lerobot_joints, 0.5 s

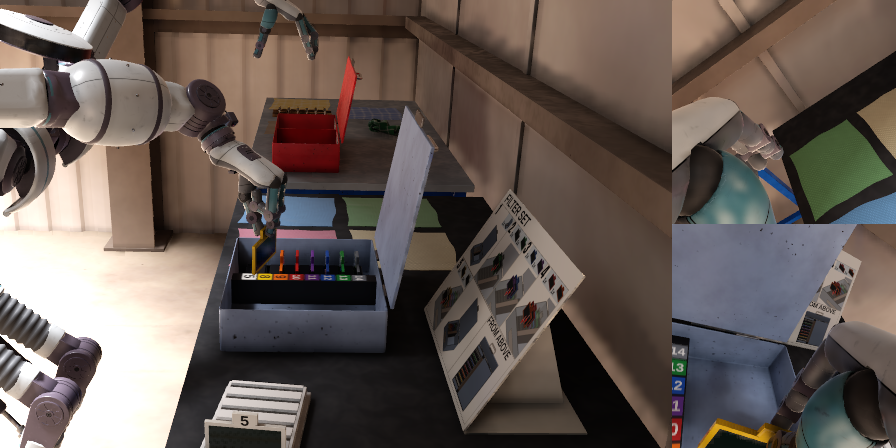R joints 16 117 27 124 -107 71 -96, 670 -406 1047, 7 -2 -100, 86 -51 7, 0, tips 22 47 152, 26 67 155, 9 56 78. L joints 21 131 40 103 111 -68 39, 686 307 1281, 0 0 -100, -100 0 0, 119, tips 21 13 152, 30 -130 154, 6 -130 154. Torso joints 305. Base. Camera 745 -1747 1535, 4 94 -34, 100 -3 3
{"right_j1.pos": 15.9, "right_j2.pos": 116.9, "right_j3.pos": 26.6, "right_j4.pos": 123.8, "right_j5.pos": -107.0, "right_j6.pos": 71.1, "right_j7.pos": -96.1, "right_grip.pos": 0, "right_thumb_x.pos": 21.9, "right_thumb_y.pos": 47.1, "right_thumb_z.pos": 152.5, "right_index_x.pos": 26.1, "right_index_y.pos": 67.0, "right_index_z.pos": 154.9, "right_middle_x.pos": 8.8, "right_middle_y.pos": 56.4, "right_middle_z.pos": 78.2, "left_j1.pos": 20.7, "left_j2.pos": 130.6, "left_j3.pos": 39.6, "left_j4.pos": 103.3, "left_j5.pos": 110.8, "left_j6.pos": -67.5, "left_j7.pos": 38.8, "left_grip.pos": 100, "left_thumb_x.pos": 21.4, "left_thumb_y.pos": 13.5, "left_thumb_z.pos": 151.9, "left_index_x.pos": 29.9, "left_index_y.pos": -129.6, "left_index_z.pos": 153.6, "left_middle_x.pos": 5.8, "left_middle_y.pos": -130.1, "left_middle_z.pos": 154.5, "t1.pos": 305.1, "forward.pos": 0.0, "left.pos": 0.0, "turn_left.pos": 0.0}

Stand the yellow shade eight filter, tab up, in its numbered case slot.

{"right_j1.pos": 13.5, "right_j2.pos": 119.3, "right_j3.pos": 29.6, "right_j4.pos": 126.6, "right_j5.pos": -105.9, "right_j6.pos": 63.5, "right_j7.pos": -101.3, "right_grip.pos": 0, "right_thumb_x.pos": 26.8, "right_thumb_y.pos": 63.1, "right_thumb_z.pos": 147.5, "right_index_x.pos": 28.0, "right_index_y.pos": 50.0, "right_index_z.pos": 148.0, "right_middle_x.pos": 8.8, "right_middle_y.pos": 56.4, "right_middle_z.pos": 78.1, "left_j1.pos": 20.7, "left_j2.pos": 130.5, "left_j3.pos": 39.6, "left_j4.pos": 103.3, "left_j5.pos": 110.8, "left_j6.pos": -67.5, "left_j7.pos": 38.8, "left_grip.pos": 100, "left_thumb_x.pos": 21.4, "left_thumb_y.pos": 13.5, "left_thumb_z.pos": 151.9, "left_index_x.pos": 29.9, "left_index_y.pos": -129.6, "left_index_z.pos": 153.6, "left_middle_x.pos": 5.8, "left_middle_y.pos": -130.1, "left_middle_z.pos": 154.5, "t1.pos": 305.2, "forward.pos": -0.1, "left.pos": 0.0, "turn_left.pos": 0.0}
